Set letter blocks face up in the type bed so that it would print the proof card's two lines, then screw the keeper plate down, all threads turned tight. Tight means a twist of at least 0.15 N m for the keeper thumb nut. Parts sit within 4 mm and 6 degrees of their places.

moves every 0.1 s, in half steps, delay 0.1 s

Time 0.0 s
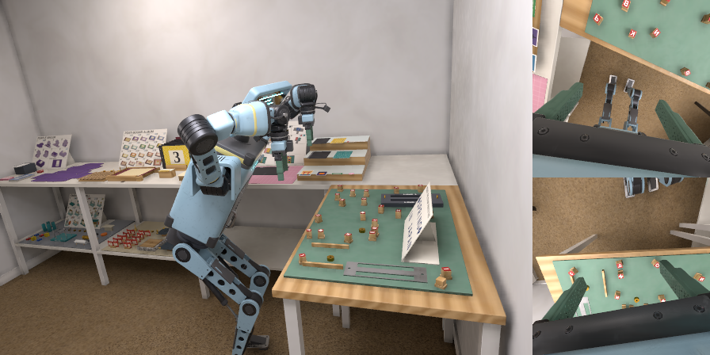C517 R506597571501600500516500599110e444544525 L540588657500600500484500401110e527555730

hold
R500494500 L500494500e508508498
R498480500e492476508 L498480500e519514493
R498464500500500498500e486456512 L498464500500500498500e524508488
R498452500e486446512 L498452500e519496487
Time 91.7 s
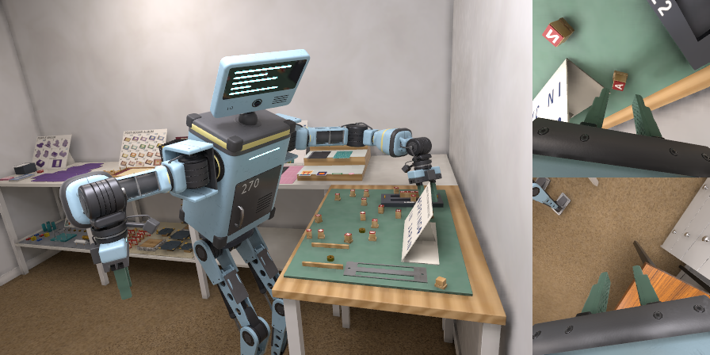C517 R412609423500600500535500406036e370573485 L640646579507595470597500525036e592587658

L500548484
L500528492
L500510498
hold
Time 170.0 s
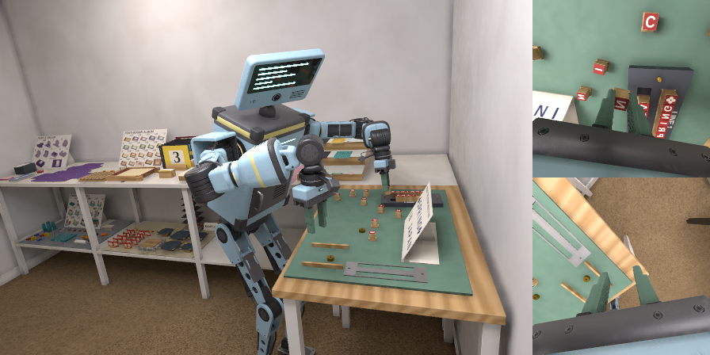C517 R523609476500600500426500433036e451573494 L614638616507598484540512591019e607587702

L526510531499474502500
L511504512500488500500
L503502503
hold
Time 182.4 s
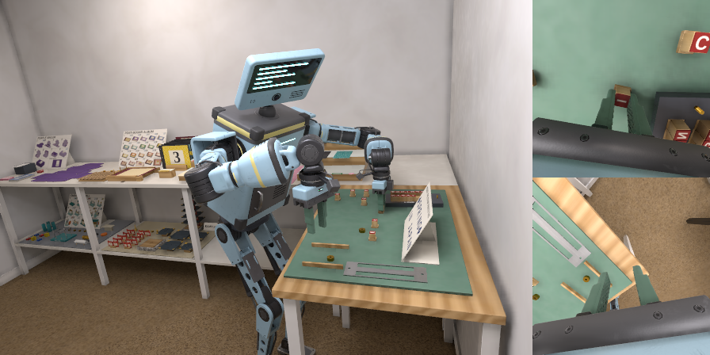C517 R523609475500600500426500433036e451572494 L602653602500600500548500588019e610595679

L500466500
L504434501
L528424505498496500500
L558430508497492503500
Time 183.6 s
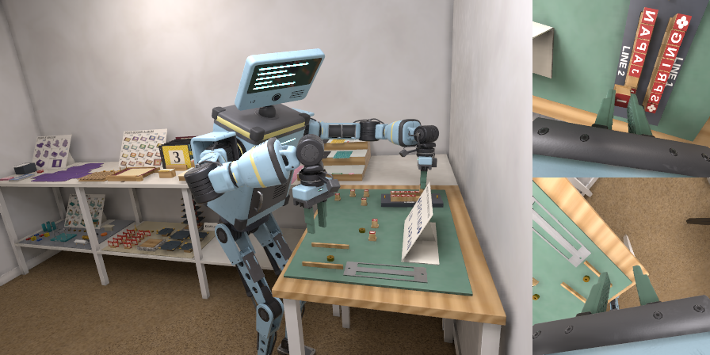C517 R523609475500600500426500433036e451572494 L650638609490599489529513595019e612587679

L532510502
L513504501
L504502499
hold
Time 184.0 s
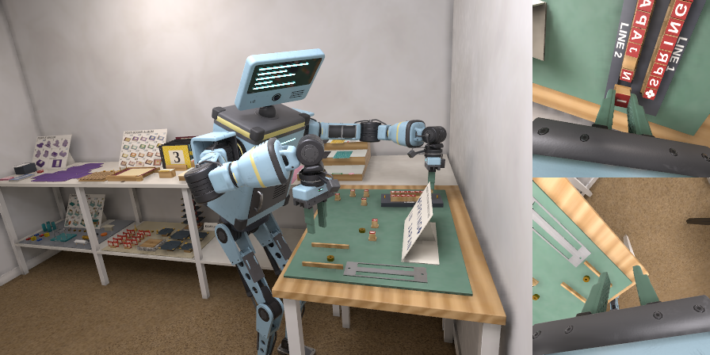C517 R523609475500600500426500433036e451572494 L654640610490599488528514595019e612587676

hold
hold
L500508500
L500518500
L500528500
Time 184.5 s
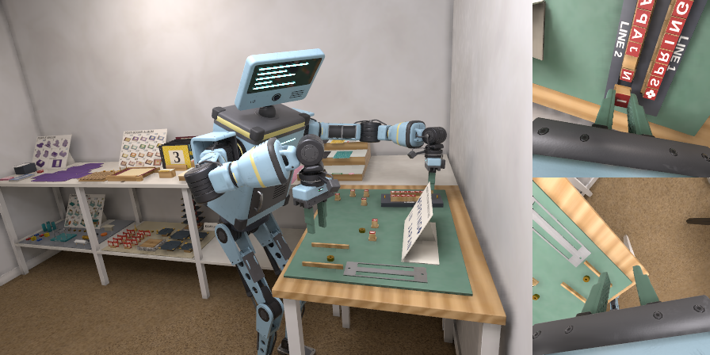C517 R523609475500600500426500433036e451572494 L654642610490599489528514595019e612588676

L500532500
L494524501
L490514502
L492512502
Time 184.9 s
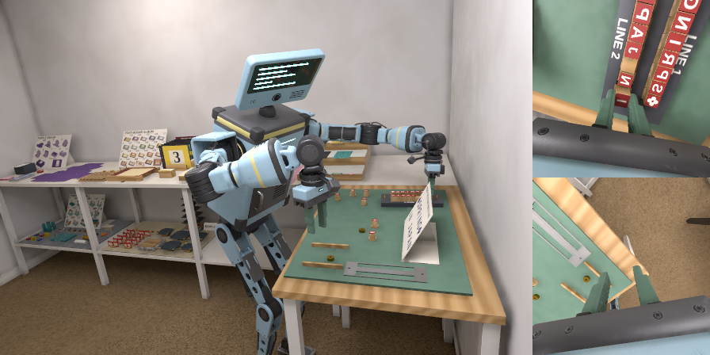C517 R523609475500600500426500433036e451572494 L653647610491599488528514595019e611590677

L498512500
L504508499
L506504499
L504500501500500498500
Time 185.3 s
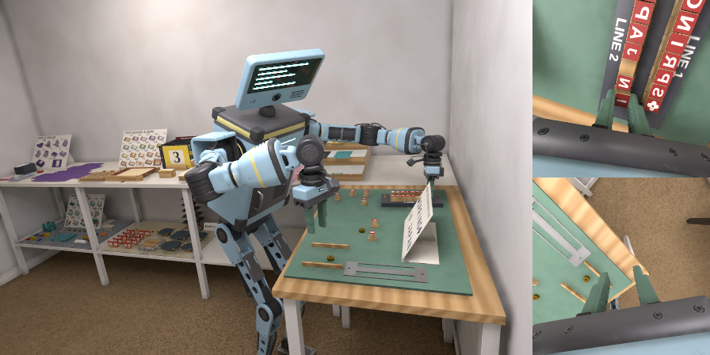C517 R523609475500600500426500433036e451572494 L654649610490599489528514595019e611591676

L501500506501500496500
L499504504507498488500
L496510501515498484500
L496512501517500485500
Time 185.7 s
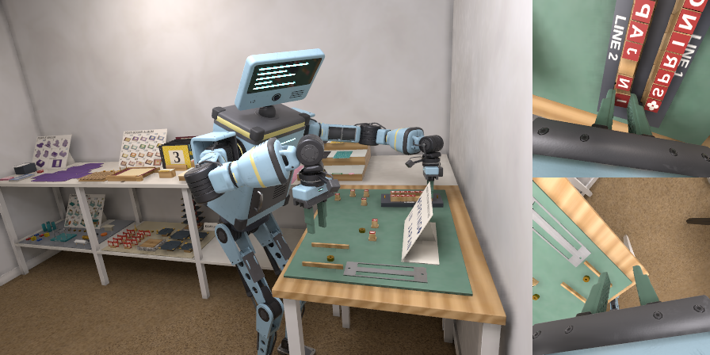C517 R523609475500600500426500433036e451572494 L653649610498600493528507596019e611591677

L496510501512500491500
hold
L499504502502500500500
hold
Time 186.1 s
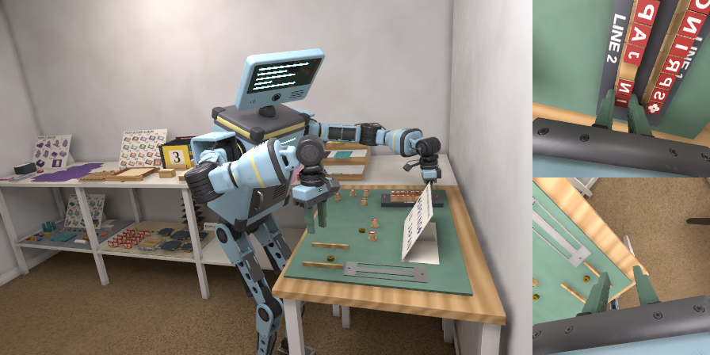C517 R523609475500600500426500433036e451572494 L653650610503600499528500596019e611590676

hold
L500504502500500500512
hold
hold
hold
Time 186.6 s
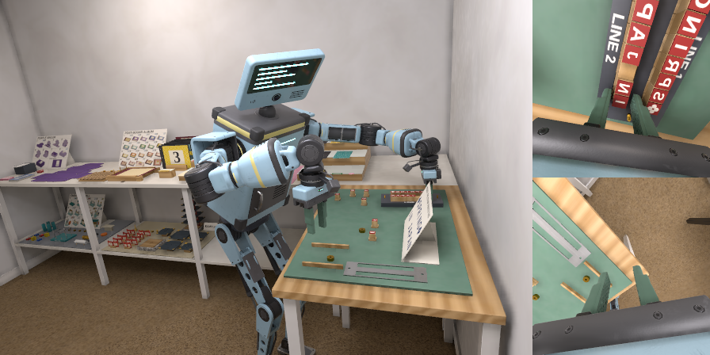C517 R523609475500600500426500433036e451573494 L653651610503600499528500596031e611591676

L498498499
L498496499
L500478500
L500446500
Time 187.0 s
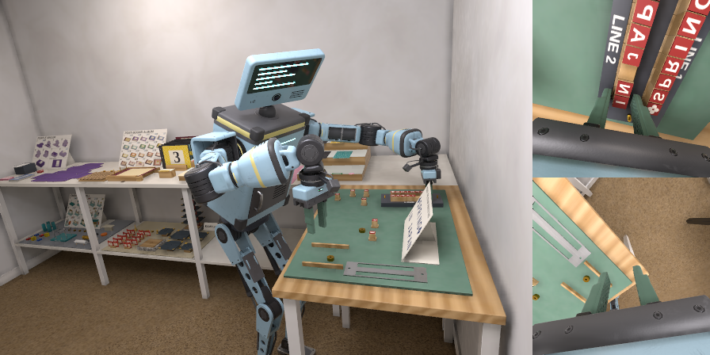C517 R523609475500600500426500433036e451573494 L653650610503600499528500596031e611590677

L478430487500500502540
L440438468500502502540
L411458448502502501540
L398478439502502501540
